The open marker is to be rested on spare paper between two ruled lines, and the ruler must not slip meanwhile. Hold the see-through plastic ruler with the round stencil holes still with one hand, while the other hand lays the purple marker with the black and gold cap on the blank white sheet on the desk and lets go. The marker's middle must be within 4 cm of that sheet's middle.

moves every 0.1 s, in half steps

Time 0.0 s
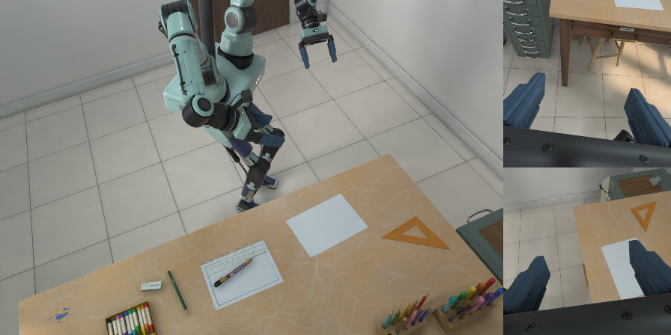C552 R496703442580558518530489405094e434648502 L540735552519563425403498474094e492647637

hold
R500492500 L502492499e500494500
R502476499e501476498 L504476499e502476499
R505456497e502456499 L507456498e505456497
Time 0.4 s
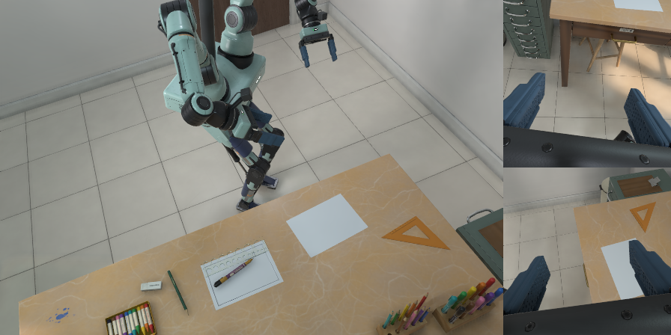C552 R496702442580558518530489405094e434648502 L540734552519563425403498474094e492646637

R507442498e504440499 L507442498e505440497
R505444497500500500500e506436500 L505442497500500500500e507436496
R500454500e509438498 L500454500e512438495
R495474503e505454497 L493474502e512454495
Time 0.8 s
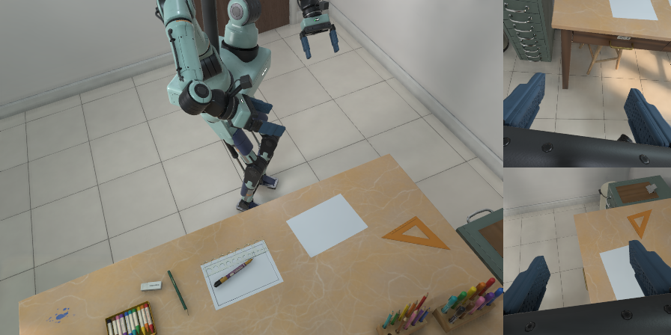C552 R497692442580557518530488405094e435637501 L541724552520563425404499474094e493636636

R493492502 L491492504
hold
hold
hold
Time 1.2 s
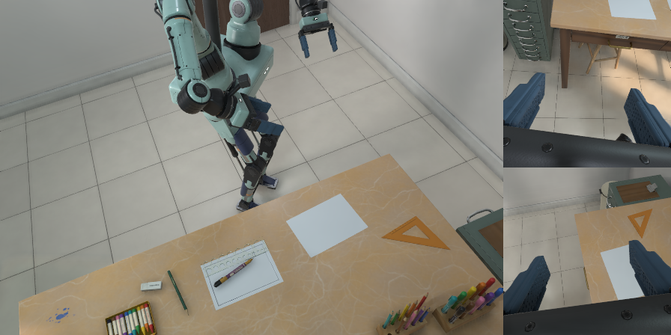C552 R496691442580557518530489405094e435634501 L540724553519563425404498474094e494633636

hold
R504500499499500502500
R500504494498500506500
R491510485495498511500
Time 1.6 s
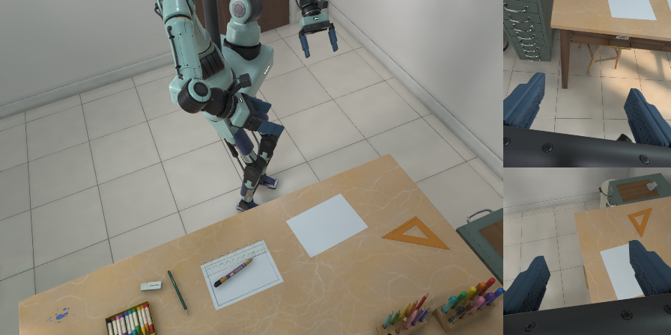C552 R496691442579558518530489405094e435634501 L540723552519563425403498474094e494633636

R484520467491496520500
R478532449488496530500
R472542435484494537500
R468552427483494541495
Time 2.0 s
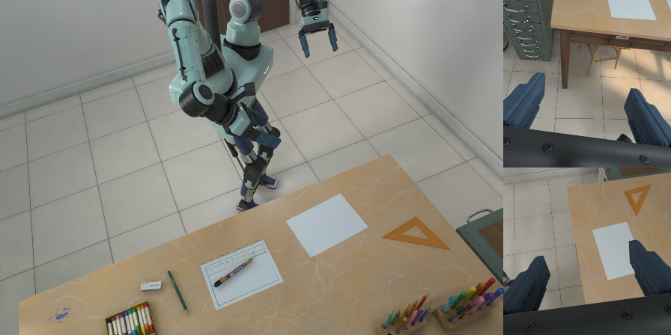C552 R493696434569571516534488407094e438636496 L540723552519563425403498474094e494633636

R464562424483494541500
R464570424483494541488
R464582424480494542500
R464590424480494542488
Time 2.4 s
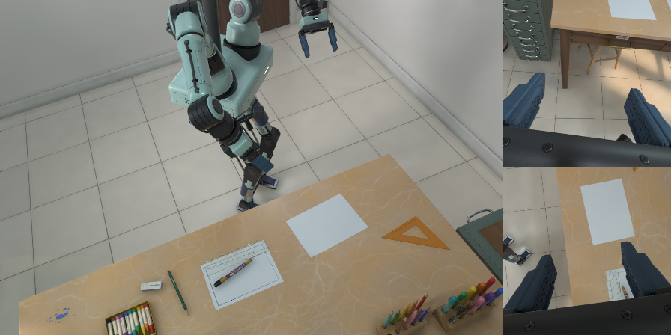C552 R486710420546588509542487410065e444642488 L540723552519563425403498474094e494633636

R463598422480494542500
R463604422482494543488
R463608422482494543500
R462610424480494542488
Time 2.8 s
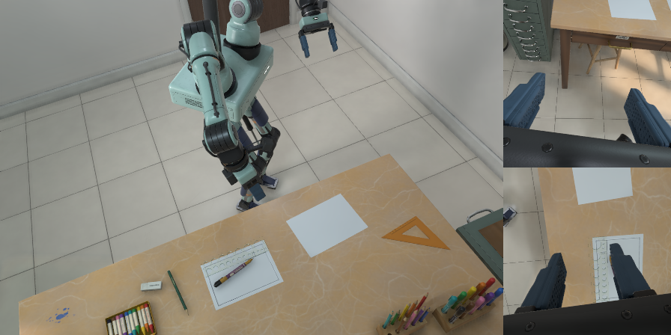C552 R479727407522598501548490413042e451650478 L540723552519563425403498474094e494633636

R462610424481494540500
R463608422481494540488
R463608422480494542500
R463608422480494542493
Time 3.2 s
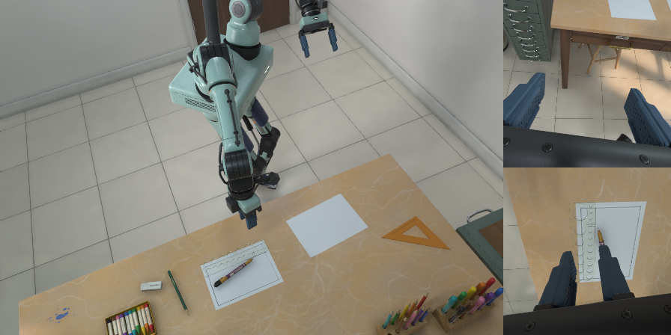C552 R473746393498600491554493416022e459663470 L540723552519563425403499474094e494633636

R464606426480494542500
R466602433481494540500
R473588445482494539500
R478574457484494535500
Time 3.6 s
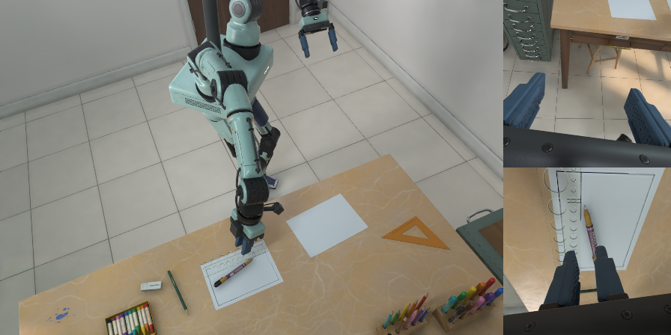C552 R468761383477596481557498418022e467680463 L540723552519563425403499474094e494633636

R487550472487496526500
R493534486492498516500
R497516495494498509500
hold
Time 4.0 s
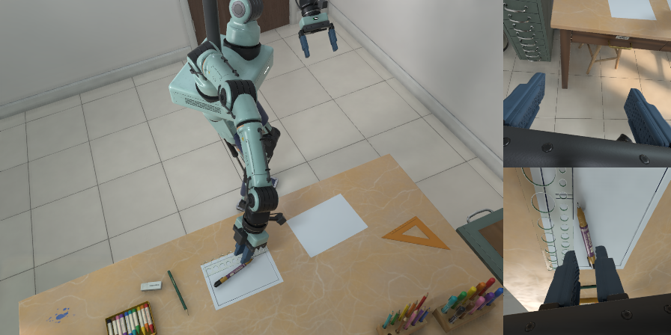C552 R466769380466591475559500419022e472688462 L540723552519563425403499474094e494633636

R498502499499500502500
hold
hold
hold
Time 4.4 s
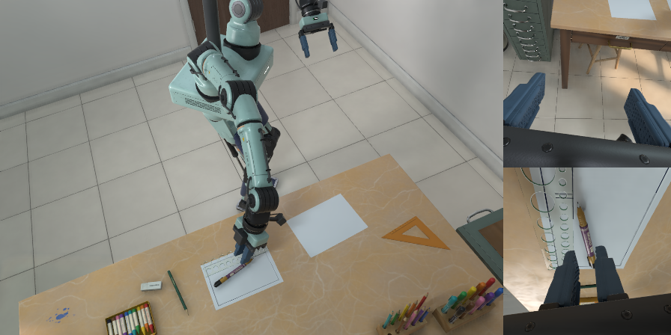C552 R466769379466590475559500419022e472688463 L540723552519563425403498474094e494633636

R495508497500500500497
R489518493
R483532487
R480542482
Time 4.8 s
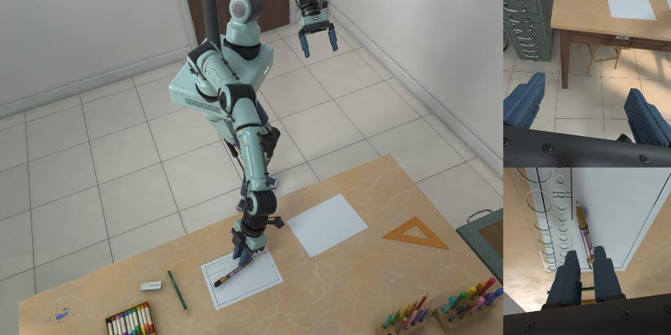C552 R464772378465590475559500419019e471690462 L540723552519563425403498474094e494633636

R483544485
R489540489
R495532495
R499526498
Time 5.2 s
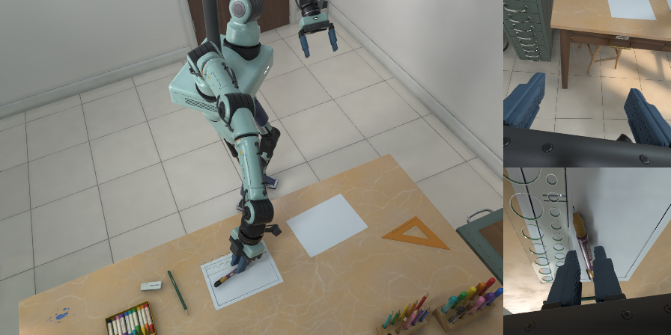C552 R462779376465590475559500419019e469697459 L540723552519563425403498474094e494633636

R500518500
R500512500
hold
hold
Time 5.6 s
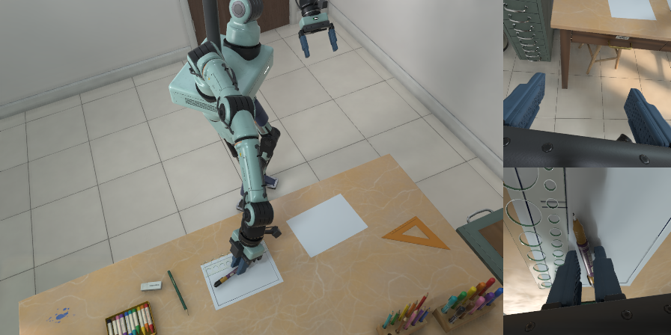C552 R462781376466590475559500419019e469699459 L540723552519563425403498474094e494633636

hold
R500500500500500500481
hold
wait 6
R502494501
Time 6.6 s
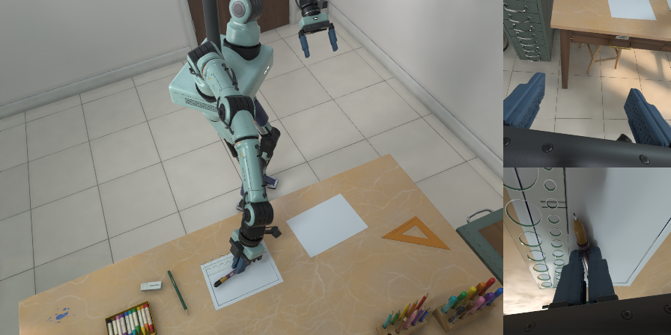C552 R462781376466590475559500419010e469699459 L540723552519563425403498474094e494633636

R500484500
R505466503
R511448511
R520440518
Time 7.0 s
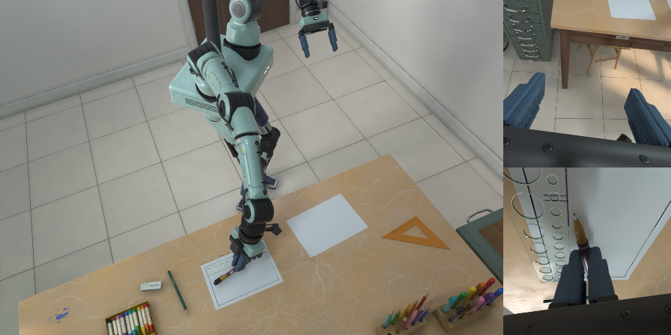C552 R463776377466590475559500419010e470695460 L540723552519563425403499474094e494633636

R521448522
R518464519
hold
R503494505
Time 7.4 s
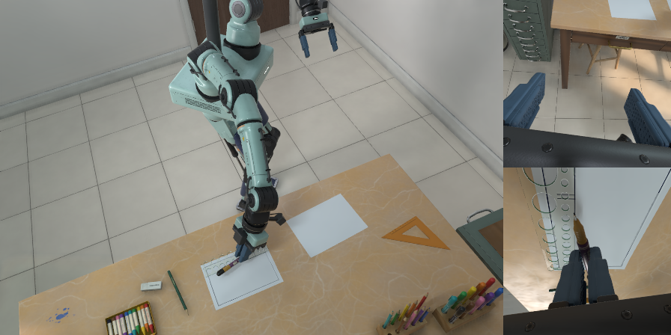C552 R466769380466590475559500419010e472687463 L540723552519563425403498474094e494633636

hold
hold
hold
R504500509502506499500 L500502494
R508500519505512497500 L498504485499500502500
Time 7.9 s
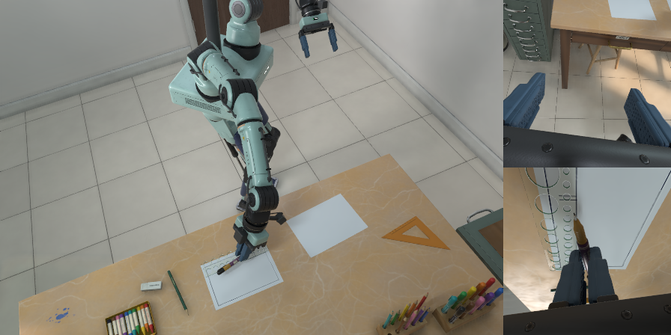C552 R466769381466591476558500418010e472687463 L540723552519563425403499474094e494633636

R514500539509524496500 L494508469497500503500
R521500555514534495500 L494512453497500505500
R527502571518542494500 L490518435495502505500
R531502579518544494500 L488524420495502505500
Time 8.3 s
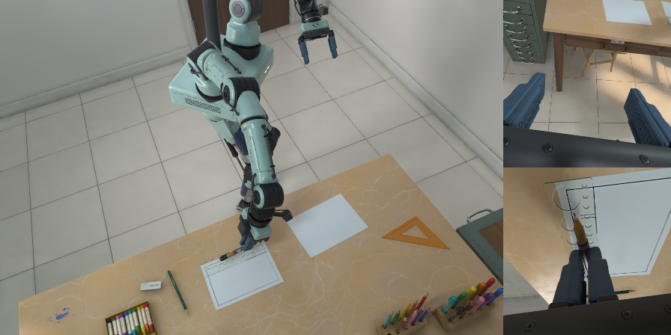C552 R469769389465593488544504410010e474687464 L539725545518562424403496474094e499633631

R532502583519544492500 L485528409492502506500
R533500585519546492500 L484530405492502506500
R536500584519546492500 L484532403492500506500
R540500583519546492500 L484532405492500506490
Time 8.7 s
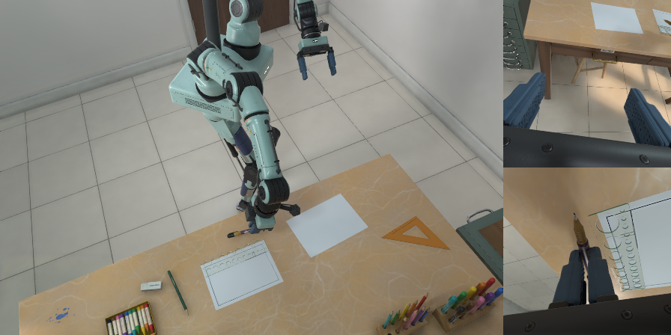C552 R475769403468595507519513403010e476684466 L536730529514560421403491476094e510636618

R543502580518544494500 L486532405492500506500
R546500576518544494500 L486532405492502506487
R551500573518544494500 L484532403492502506500
R552498570519544492500 L484532403492502506492
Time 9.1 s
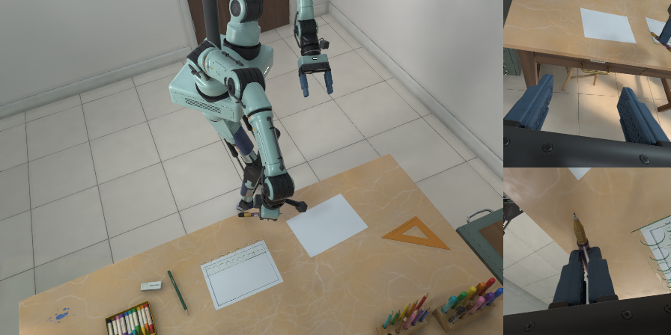C552 R484769418477594526490524403010e478682467 L534737510511556418404486477068e517641602

R555498564519544492500 L484532403492500506500
R557498559519544492500 L484532405492500506492
R561500551519544492500 L484532405492500506500
R562500545519544492500 L484530405492502506492
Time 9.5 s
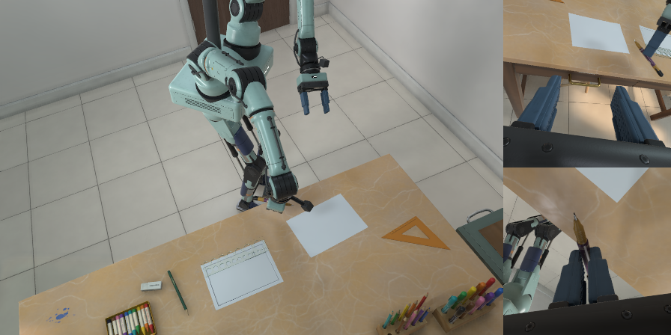C552 R492769427488591539470534411010e478682468 L531742496509553416404482478060e520648587

R563498537519544492500 L484532403494502507500
R564498533517546492500 L484530403494502507492
R563498529516544494500 L484532405492502506500
R562498525516544494500 L484532405492500506492e509562436
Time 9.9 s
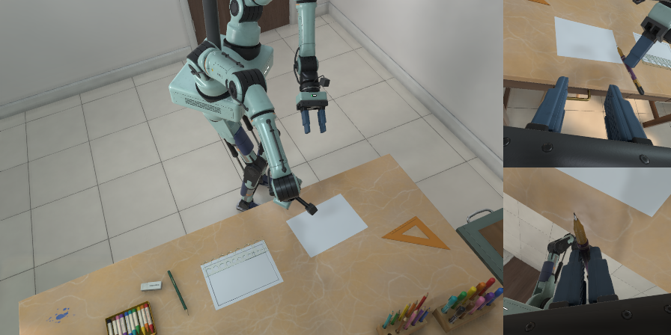C552 R505769434506587550447545428010e478684467 L528748477505550413405476481036e521657574

R559498518519544492500 L484532405492500506500e506564438
R557498513519546492500 L486532405494500507494e503566441
R551498509519546492500 L487532408494502507500e497564441
R547496508517544492500 L486532413495502505500e493564447
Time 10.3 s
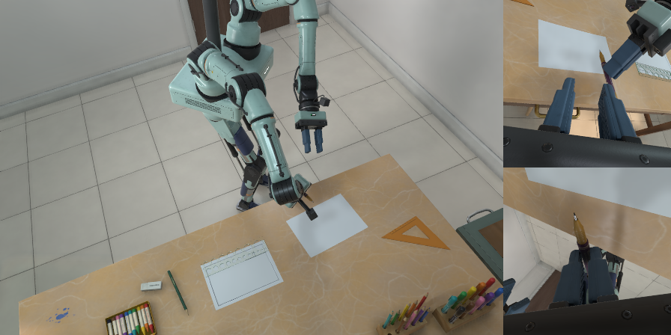C552 R514768436523580555433554450010e478686466 L525753461503547412406472482030e522668563

R542496505517544492500 L489530425
R535496501516544494500 L490528435498500501500
R528496497516542494500 L493522447
R524496496514538493500 L495518457
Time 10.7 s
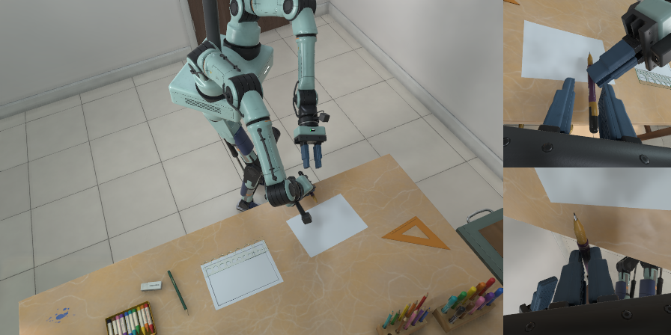C552 R520768436540574554425561474010e476686465 L524758449502546411406471483030e520678556

R516498496512530495500 L496514470
R511498497507522496500 L497510481
hold
hold
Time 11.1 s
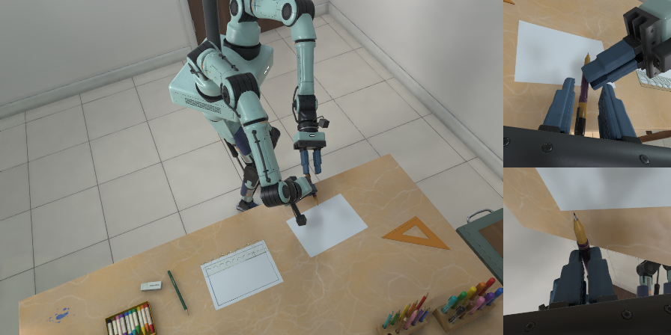C552 R522767436549570552424563486010e474685465 L523760446502545411406471483030e519682553

hold
L501504496
L501510490
L499518481
L498524477
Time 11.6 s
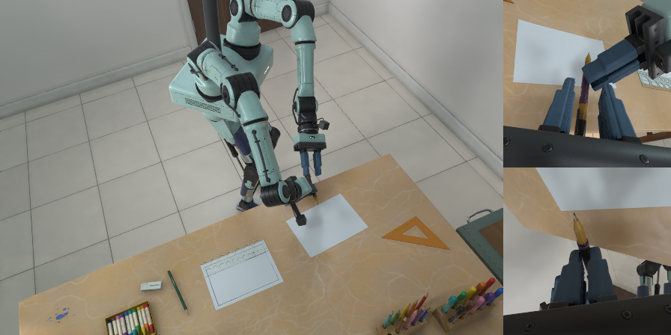C552 R522767436549570552424563486010e474684465 L523761445502545411406471483030e519683552

R500500500502500501500 L495526480
L496522484
L496516493
L497510495
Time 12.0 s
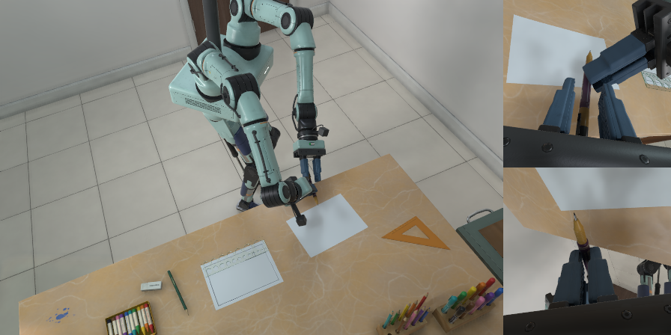C552 R522767436549570552424563486010e474685464 L523765442502545411406471483030e518688550

hold
hold
hold
L500500500500500500470
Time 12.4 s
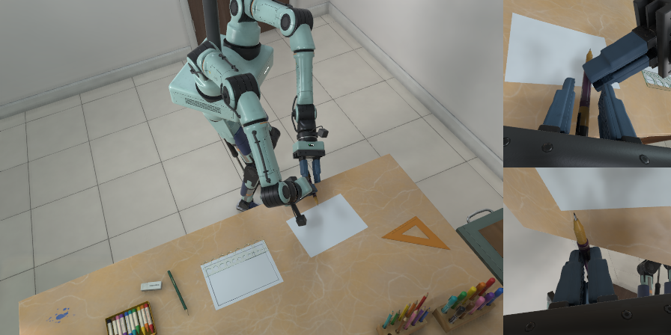C552 R522767436549570552424563486010e474685464 L522766441502545411406471483030e517689549

hold
hold
hold
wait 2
R500500500500500500513
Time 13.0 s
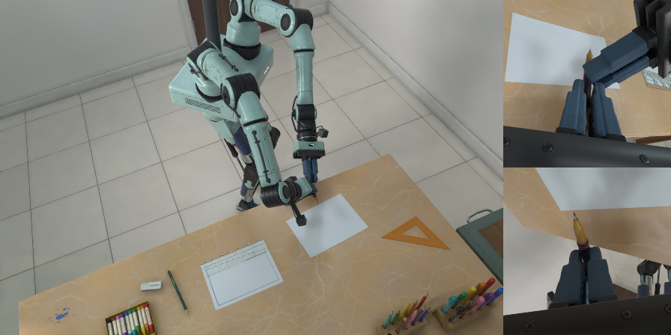C552 R522767436549570552424563486010e474685464 L522766441502545411406471483010e517689549

hold
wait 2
R499498498
R496494491
R490484485
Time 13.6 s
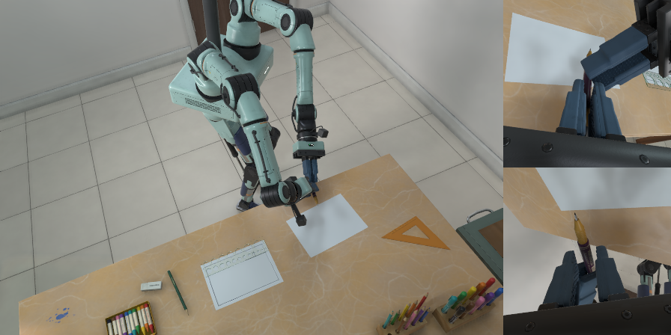C552 R522767435549570552424563486023e474685464 L522766441502545411406471483010e517689549

R480474480
R469470475498500501500
R458476470493500502500
R444486460484500504500
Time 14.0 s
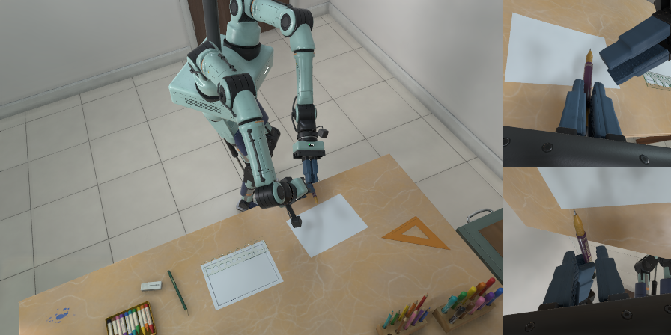C552 R517763431548571551423562485023e471684464 L522766441502545411406471483010e517689549

R427496448476502506500
R411502437468502510500
R402504431462502513500
R399506428457502513506
